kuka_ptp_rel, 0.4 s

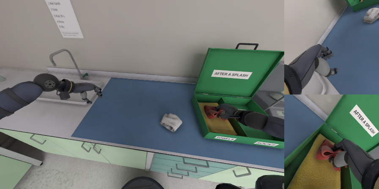R joints 54 101 -86 113 21 -24 79, 446 -528 960, 23 -5 -97, 94 -23 24, 7, tips 14 40 122, 21 61 125, 4 63 125, -12 59 122, -27 59 109. L joints 78 65 -76 105 95 -50 -13, 551 230 1075, 9 -11 -99, -65 75 -14, 45, tips 15 -17 124, 21 -77 125, 4 -77 126, -13 -78 122, -28 -80 109. Torso joints 760. Base. Head -6 43. Camera 133 -8 1477, 73 -7 -68, -10 -100 0

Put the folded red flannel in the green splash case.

R: PTP_REL {A1 0.23, A2 0.81, A3 -0.62, A4 1.00, A5 -1.08, A6 -0.04, A7 1.02}
R: GRIP(0.0)
L: GRIP(45.7)
